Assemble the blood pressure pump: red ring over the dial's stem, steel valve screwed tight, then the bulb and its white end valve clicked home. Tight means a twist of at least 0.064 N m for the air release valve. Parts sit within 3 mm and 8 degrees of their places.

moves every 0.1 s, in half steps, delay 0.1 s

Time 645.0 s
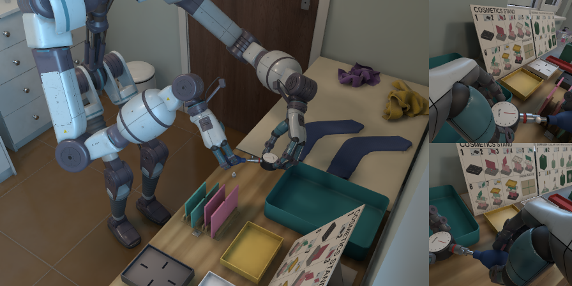C541 R509727490540591507515501401028t522533653i534580655m509582654e383737507 L544732495441575471458503591047t522476653i531407655m506411654e527711641

R512500501
R509500500
R506500499
R503500501
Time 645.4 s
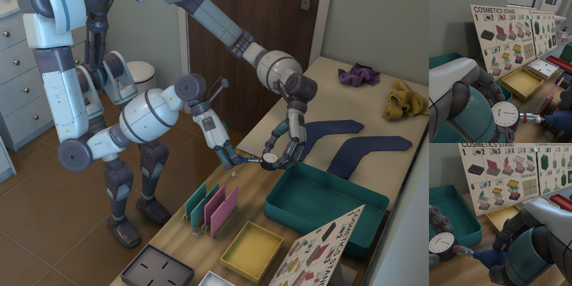C541 R511728490540591507515501401028t522533653i534580655m509582654e385737508 L544732495441575471458503591047t523476653i531407655m506411654e527711641

Lt503462489i498528492m501511497
hold
hold
R506500499e506496493
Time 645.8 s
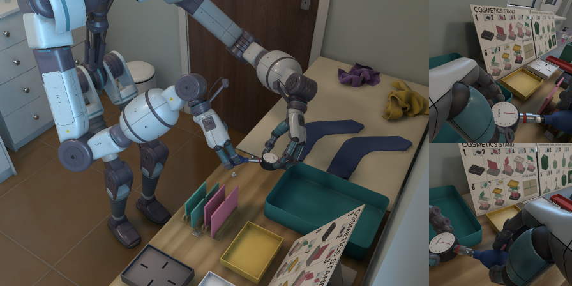C541 R511728491540591506515501401028t522533653i534580655m509582654e385737508 L544732495441575471458503591047t522476653i529407655m506411654e527711641

R512502501503500501500
R513502501
R514502502503500501500
R516500502t502520495i499490497m500490496
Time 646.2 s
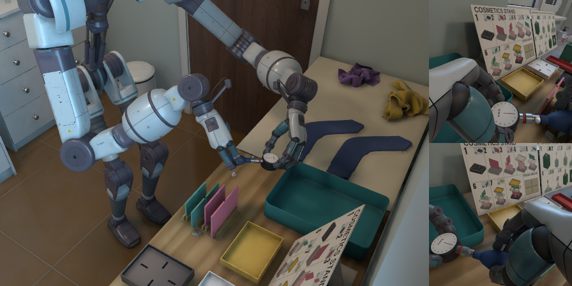C541 R513728491540591508515502401028t521533653i534580655m509582654e387736507 L544732495441575471458503591047t522476653i529407655m506411654e527711641

R517502503502500499500t503523494i499489497m500489496
R519502503504500498500t504526493i498489496m500487495
R518502501t507528492
R513502501t506521494i499494498m499486495
